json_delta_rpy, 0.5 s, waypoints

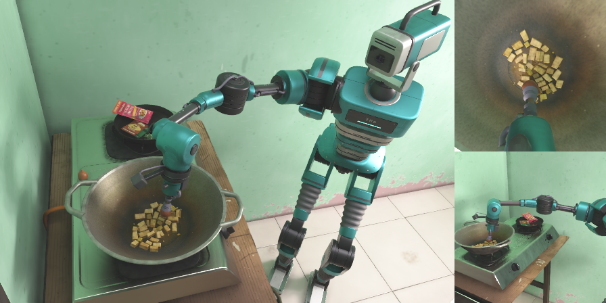R 614 -397 957, 22 -7 -97, -25 -97 1, 0. Camera 1133 -103 1633, -74 -23 -63, -38 92 11

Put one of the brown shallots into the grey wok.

{"arm": {"position": {"x": 11.3, "y": 7.3, "z": -26.0}, "rotation": {"roll": -0.3, "pitch": -0.3, "yaw": 0.8}}}
